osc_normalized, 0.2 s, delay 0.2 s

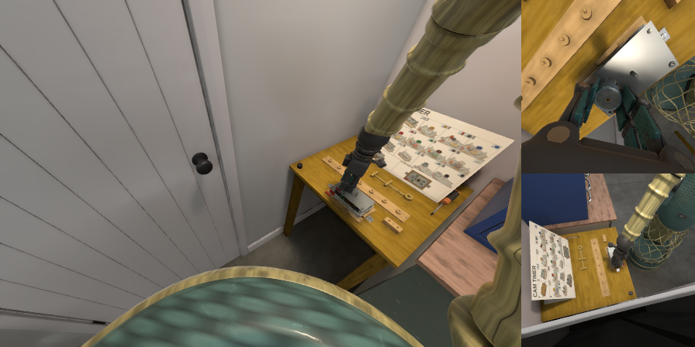R 648 -253 876, 1 -1 -100, -95 31 -1, 39. Camera 129 14 1412, 69 12 -72, 17 -98 0

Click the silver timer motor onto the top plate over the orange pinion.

[0.001, -0.003, 0.010, 0.000, 0.000, 0.000, 0.47]
